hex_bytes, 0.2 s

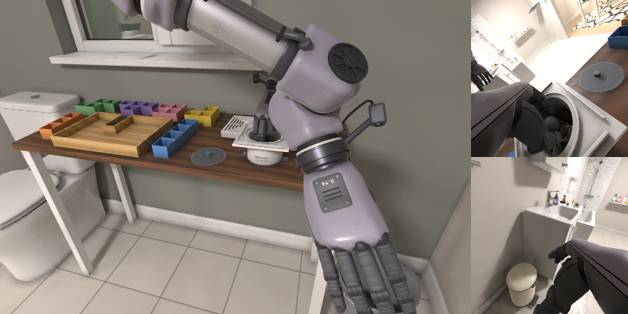R 169 293 224, 43 90 -5, -11 0 -99, 96, tips 15 -12 123, 26 105 124, 5 106 125, -16 106 122, -40 102 103. L 73 361 715, 2 100 0, 46 0 89, 32, tips 15 -23 124, 23 -70 125, 5 -70 125, -11 -40 66, -27 -38 59. Base. Camera 427, -2 51 86, 100 3 0

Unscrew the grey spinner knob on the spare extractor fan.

80080080080080080000080080080080080080080080080080080080080080080080880B801801802D83AB2800800800800800800800800800800800800800800800800800800
